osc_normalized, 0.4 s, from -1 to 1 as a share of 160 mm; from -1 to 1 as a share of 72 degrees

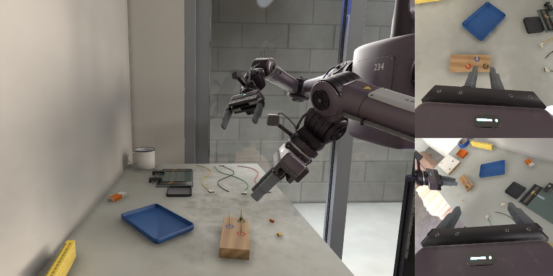R 462 -166 224, 36 66 -66, 73 -64 -24, 110. L 466 146 102, 61 -17 -77, -25 -97 1, 27. Camera 614 761 330, -5 -98 -17, -100 5 1

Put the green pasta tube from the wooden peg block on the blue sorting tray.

[-0.001, 0.003, 0.001, 0.000, 0.000, 0.000, -1.00, 0.034, -0.069, -0.152, 0.005, -0.001, 0.016, 0.50]
